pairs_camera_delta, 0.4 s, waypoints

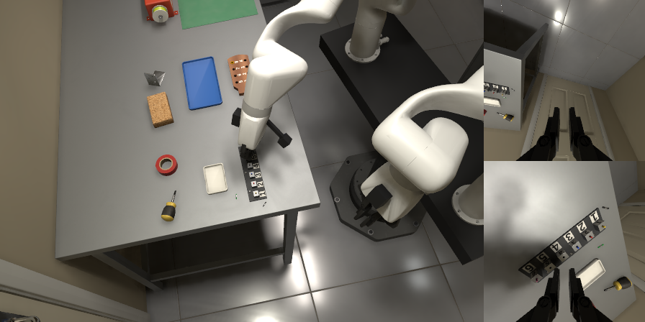R 17 -31 1105, -13 68 72, -39 63 -67, 13. L 278 120 878, -29 62 73, 52 74 -42, 13. Camera 1042, -8 -45 -89

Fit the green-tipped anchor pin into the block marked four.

R: position x=-15 y=+36 z=-22 rotation rx=-13.2 ry=+22.3 rz=+7.3 | L: position x=+0 y=+0 z=+0
